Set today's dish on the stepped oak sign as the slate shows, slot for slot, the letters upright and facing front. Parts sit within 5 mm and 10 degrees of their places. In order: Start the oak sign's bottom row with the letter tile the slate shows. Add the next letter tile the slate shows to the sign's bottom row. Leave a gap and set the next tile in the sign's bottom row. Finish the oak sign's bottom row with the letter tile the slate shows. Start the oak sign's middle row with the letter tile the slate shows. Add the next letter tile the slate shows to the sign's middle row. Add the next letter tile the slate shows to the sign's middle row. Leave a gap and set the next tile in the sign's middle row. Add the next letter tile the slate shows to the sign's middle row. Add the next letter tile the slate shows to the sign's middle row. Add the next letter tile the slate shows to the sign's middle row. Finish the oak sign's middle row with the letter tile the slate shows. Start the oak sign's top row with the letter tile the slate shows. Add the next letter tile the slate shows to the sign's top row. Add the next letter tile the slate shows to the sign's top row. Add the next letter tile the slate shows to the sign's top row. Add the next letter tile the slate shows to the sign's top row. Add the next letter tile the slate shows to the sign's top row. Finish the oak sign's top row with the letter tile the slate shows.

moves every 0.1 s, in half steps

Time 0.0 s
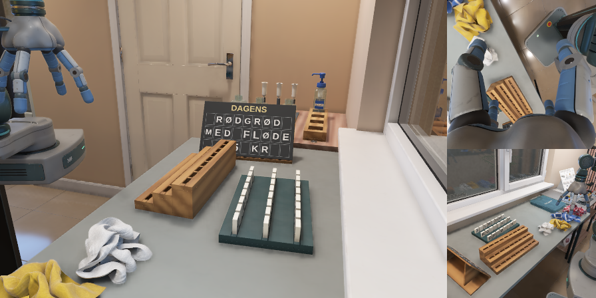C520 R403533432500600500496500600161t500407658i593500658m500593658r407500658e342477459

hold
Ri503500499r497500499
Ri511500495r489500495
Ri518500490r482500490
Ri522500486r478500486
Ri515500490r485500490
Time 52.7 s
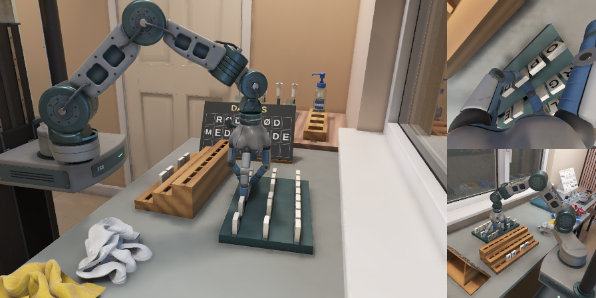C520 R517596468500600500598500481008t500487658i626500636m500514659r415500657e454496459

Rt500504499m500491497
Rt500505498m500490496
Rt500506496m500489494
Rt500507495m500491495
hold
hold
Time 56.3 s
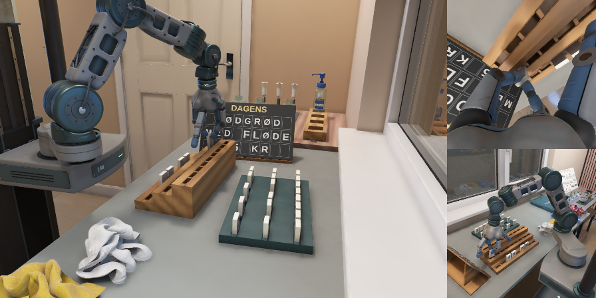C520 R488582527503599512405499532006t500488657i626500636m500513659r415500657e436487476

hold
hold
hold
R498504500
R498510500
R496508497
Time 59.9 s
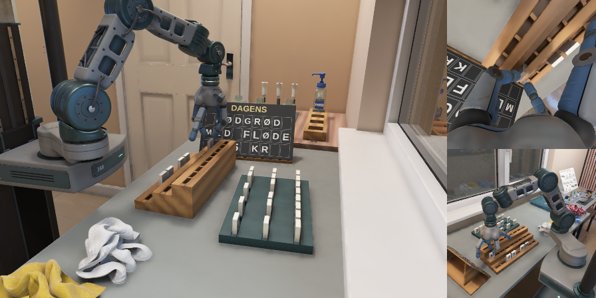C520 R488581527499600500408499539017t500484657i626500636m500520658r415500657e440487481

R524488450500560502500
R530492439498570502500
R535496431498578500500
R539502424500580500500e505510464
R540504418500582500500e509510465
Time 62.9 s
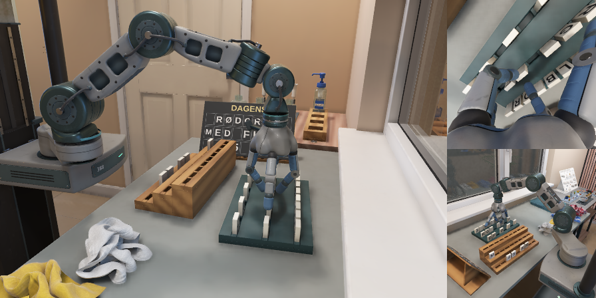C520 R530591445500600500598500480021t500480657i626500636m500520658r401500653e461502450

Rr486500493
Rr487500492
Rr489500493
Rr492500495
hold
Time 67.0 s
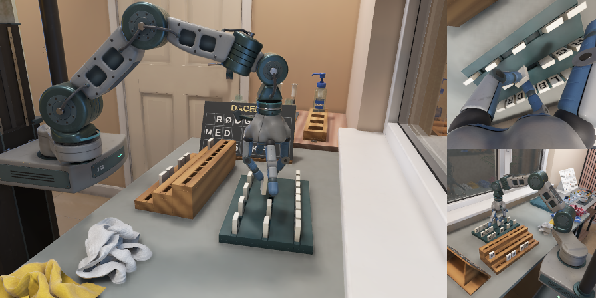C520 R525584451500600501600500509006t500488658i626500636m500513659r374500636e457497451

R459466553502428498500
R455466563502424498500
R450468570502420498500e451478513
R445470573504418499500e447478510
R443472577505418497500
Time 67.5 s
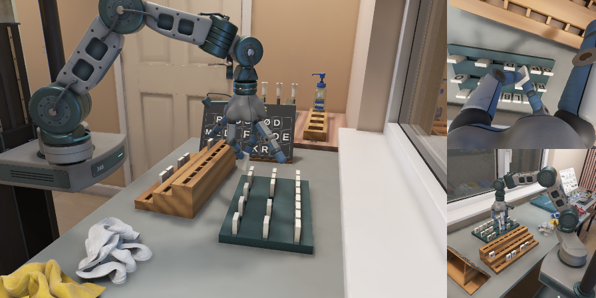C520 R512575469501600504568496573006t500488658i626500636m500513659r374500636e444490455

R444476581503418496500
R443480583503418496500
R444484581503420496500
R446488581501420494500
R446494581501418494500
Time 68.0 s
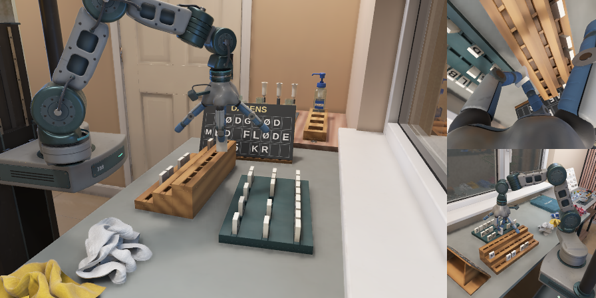C520 R497571491503600506498494600006t500488658i626500636m500513659r374500636e432484460

R450498578501418494500
R457504575501418494500
R462512570501418494500
R468518563502420492500
R475526554502424492500
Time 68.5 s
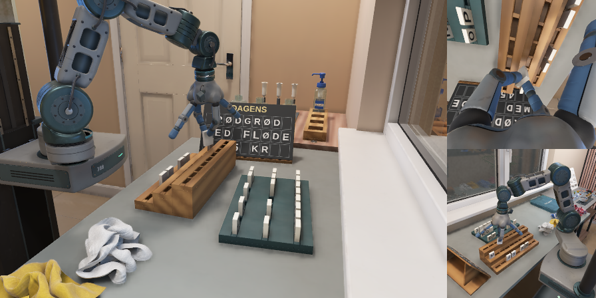C520 R486574509503600509430496571006t500488658i626500636m500513659r374500636e428482465

R483532546502430492500
R493536537501440494500
R499534528501450494500e511518516
R501524516501468496500e510516512
R500514508500482498500
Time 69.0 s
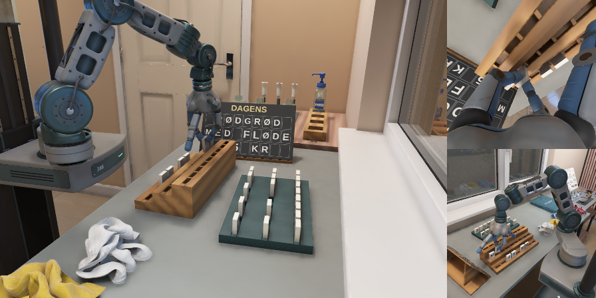C520 R484581517503599511406499533006t500488658i626500636m500513659r374500636e431485470

hold
hold
hold
R500500498500500498500
hold
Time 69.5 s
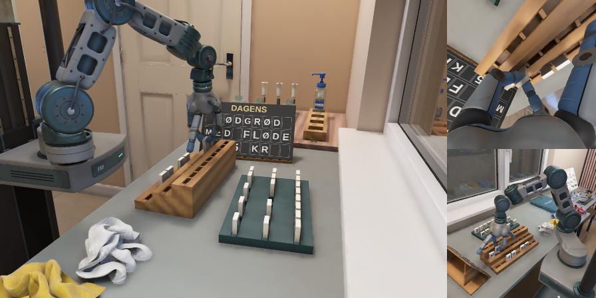C520 R485582517504599512405500531006t500488658i626500636m500513659r374500636e432485470

hold
R498508502502500502500
R498514502501500504500
R498512498
R499504496500500502500
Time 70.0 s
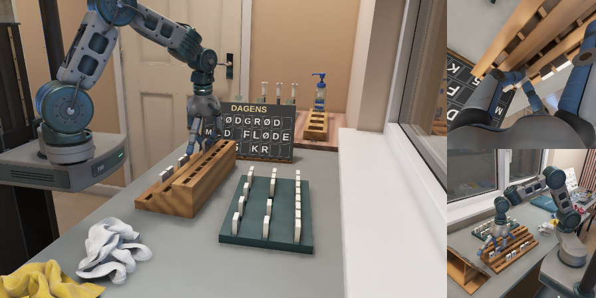C520 R484584517502599512405498531006t500488658i626500636m500513659r374500636e433486470

R498502498498500502500
R502504502496500501500
R503508507491500502500
R502512509487500506500
R502512509487500506500
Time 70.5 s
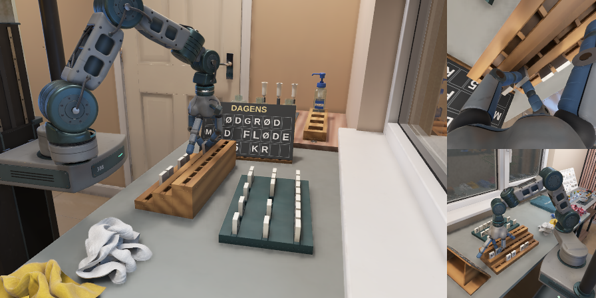C520 R484586518499600505405497531006t500488658i626500636m500513659r374500636e435487474

R502508509489500504500
R499504504494500501500
hold
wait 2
Rt500499500m500499499
R498500502t500499500
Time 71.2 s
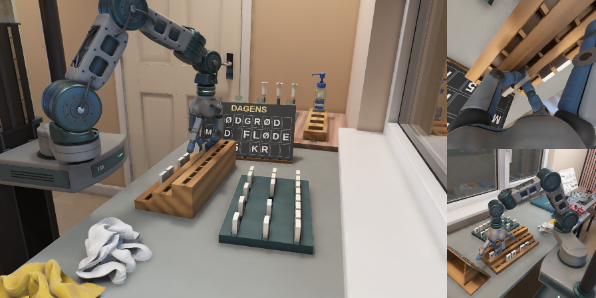C520 R484587519498600501405498531007t500488658i626500636m500514659r374500636e437488477

R498492502m500501500
R498484500500502500500t500498500m500503500
R500478492498516500500t500496500m500505500
R501476484498534500500t500493500i499500501m500506499r501500501
R505478474500550502500t500496500i498500502m500503499
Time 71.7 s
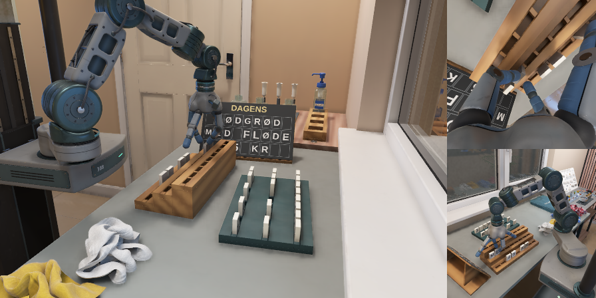C520 R484583517498600500409498542017t500483658i626500636m500519659r374500636e435486475

R511482465500560502500m500501499r501500502
R516486456498570500500m500499499
R521490453498576500500r501500501
R525494446498580500500
R530500441498582500500
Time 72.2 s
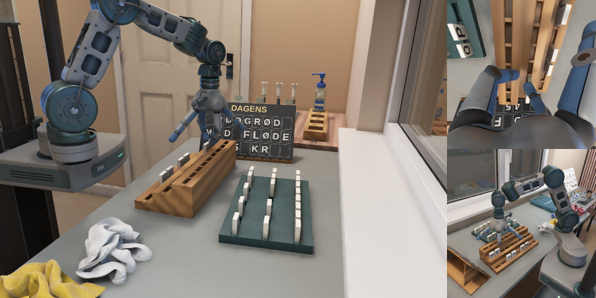C520 R489579506499600500454499589019t500481658i624500638m500519658r376500638e435485469

R530504437498582500500
R533506435498582500500e510512478
R535508433498582500500
R537510432500582500500
R539512432500582500500
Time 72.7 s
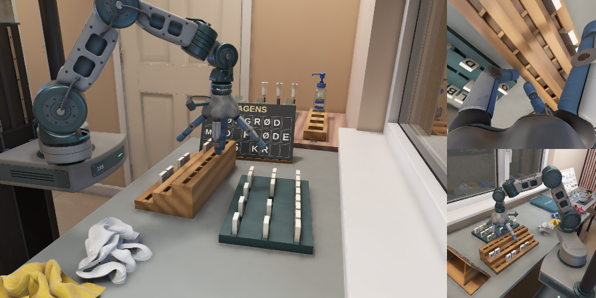C520 R498581488499600500529500596019t500481658i624500638m500519658r376500638e438487463

R537514432498582500500
R535514433498582498500
R535516435498582498500
R534518439498582500500
R531520445498580500500
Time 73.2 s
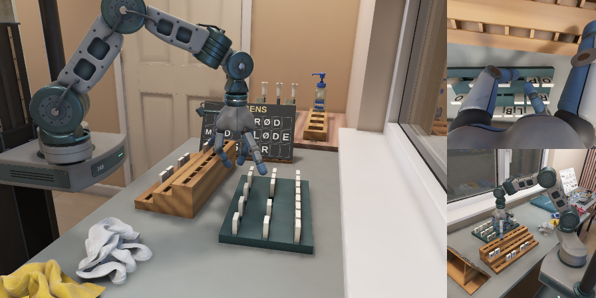C520 R508585471499600500588501548019t500481658i624500638m500519658r376500638e444490458

R530518451498576498500e519518483
R525518454498572498500e518520483
R520516461500562498500
R516514470500550498500
R510510481500532500500
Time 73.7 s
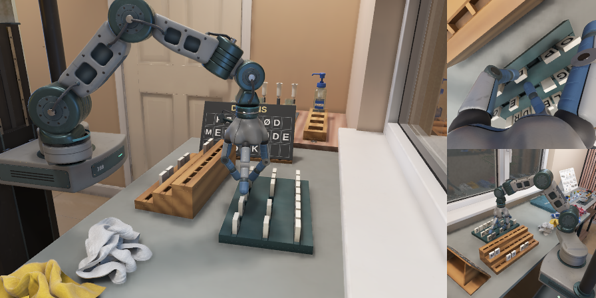C520 R514590460500600500599500489019t500481658i624500638m500519658r376500638e449494454

R506506491500518500500
R503502496
hold
R500500500
hold
R500502500
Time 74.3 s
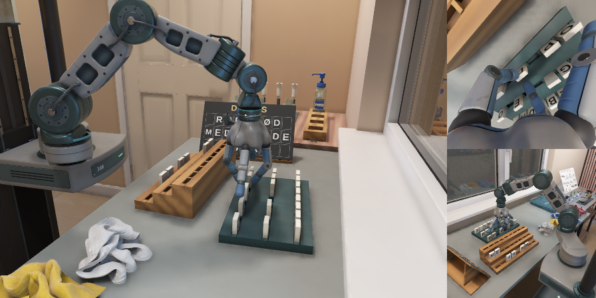C520 R515591458500600500598500481019t500481658i624500638m500519658r376500638e450495453

R500510500
R498520502500502498500
R498524502
R498520500500500500500
R500512500
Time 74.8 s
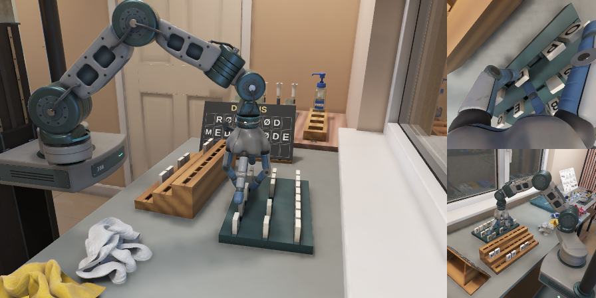C520 R515596458500600500598500480019t500481658i624500638m500519658r376500638e451496454

hold
R500500500
hold
Rt500507500i502500498m500494500r498500498
hold
Rm500494500
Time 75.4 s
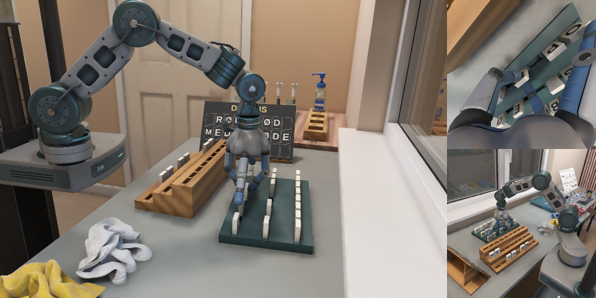C520 R515596458500600500598500480009t500487658i626500636m500515658r374500636e452496454

hold
Rt500503499m500495499
Rt500504499m500492498
Rt500506498m500491497
Rt500506497m500490495
Rt500507496
Rt500508495m500492495
hold
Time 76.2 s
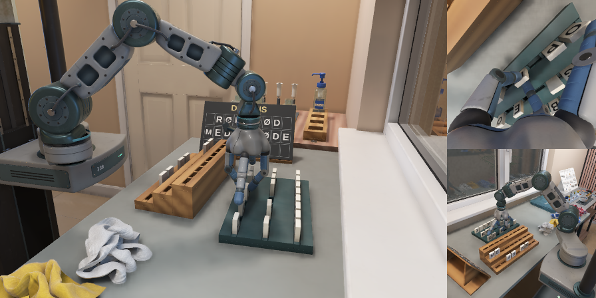C520 R515596458500600500598500480006t500488658i626500636m500513659r374500636e452496454

hold
hold
R500492500
R500482500
R500470500
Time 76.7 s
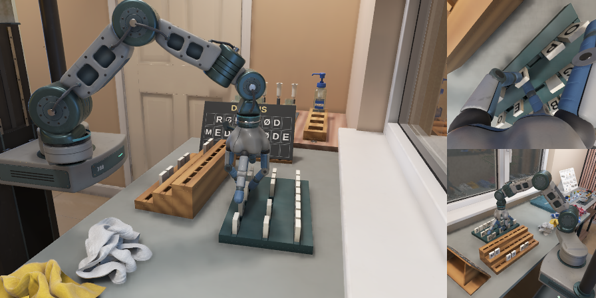C520 R515595458500600500598500480006t500489657i626500636m500514658r374500636e451496454

R497464504
R489458516
R476454532502502500500
R462450548502502498500
R452450560502504498500
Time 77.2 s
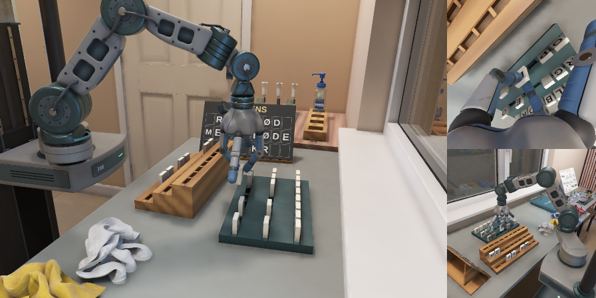C520 R510583465501600501598499479006t500489657i626500636m500514659r374500636e444489455

R446452571504504501500
R440456578506504501500
R440462582506504499500
R437470584506504499500
R439484584506504499500
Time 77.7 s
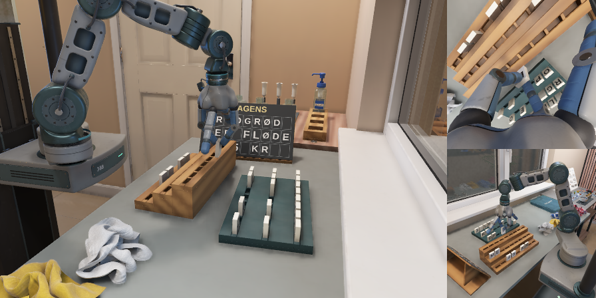C520 R496572483502600504597499475006t500489657i626500636m500514659r374500636e429481459

R444496581506506501500
R451512574506506501500
R463526566506504499500
R473538554506504499500e503510515
R484544540e509514518
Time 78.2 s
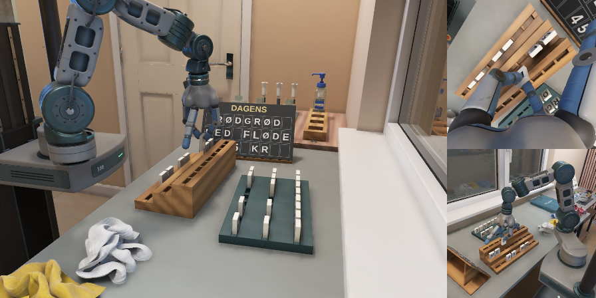C520 R483575503504600509596499471006t500489657i626500636m500514659r374500636e425480463

R495538526504502501500
R500524512
R501512504
hold
hold
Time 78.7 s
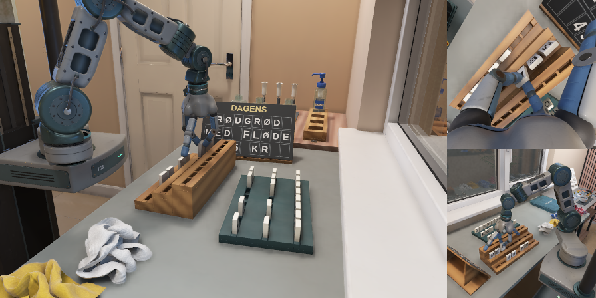C520 R481582508504599511595500469006t500489657i626500636m500514659r374500636e427482465

R500500500
R500500500500500498500
R498502502498502487500
R494506501497502481500
R494508501499502485500
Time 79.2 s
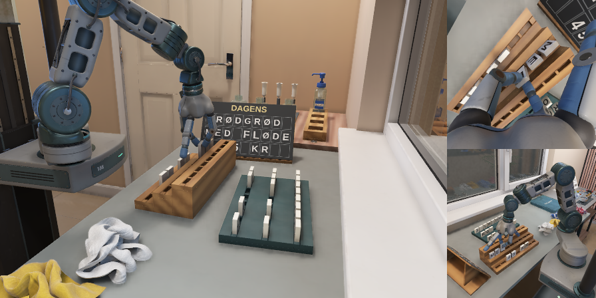C520 R481583508512599510595491468006t500489657i626500636m500514659r374500636e424481465

R498510498
R501508496
R499504496
R498502498498500500500
R502504502494500501500
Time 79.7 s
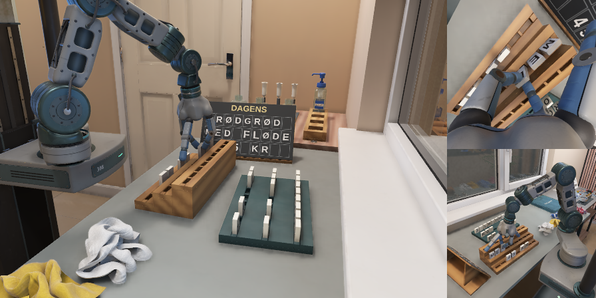C520 R481584507514599510594490468006t500489657i626500636m500514659r374500636e423481465

R503508507489500504500
R502510509487500506500
R502510509487500504500
R503508507489500502500
R501504504493500503500
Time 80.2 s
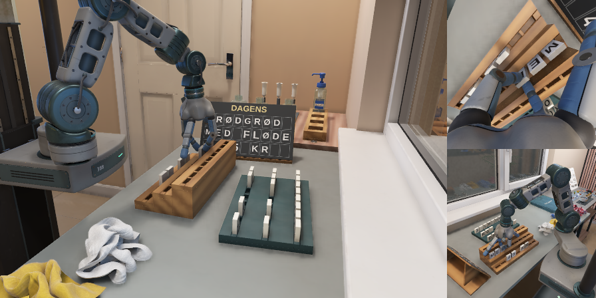C520 R481587509510599499595490469006t500489657i626500636m500514659r374500636e428483471

hold
hold
R498500500t500499500m500498499
R498500502t500499500m500499500
R498492502m500501500
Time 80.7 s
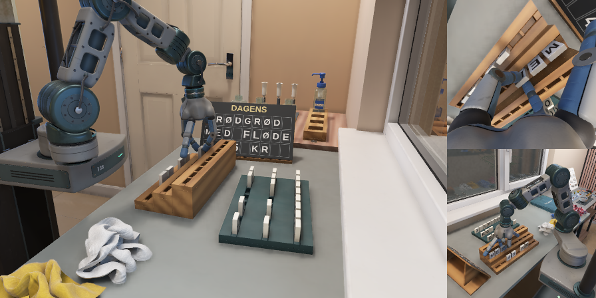C520 R481587509510600498595490469009t500487657i626500636m500515659r374500636e429483471

R498482498t500498500m500503500
R504468491500498500500t500496500m500505500
R512460480500496502500t500494500i499500501m500505499r501500501
R527466464501496504500t500496500i498500502m500502499
R546478452501496504500r502500502
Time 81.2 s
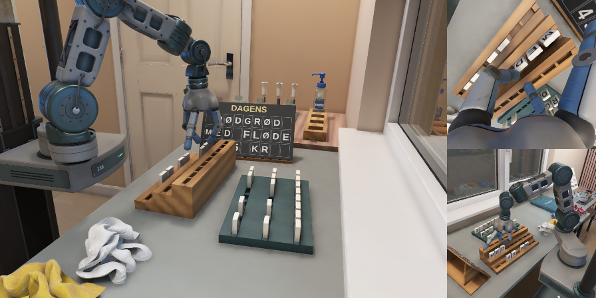C520 R485579504508600499596492472019t500482657i625500637m500519658r374500636e427481467

R564492441499496504500
R577502435499496504500
R587512429499494504500
R592520422499494504500
R594526422501496504500
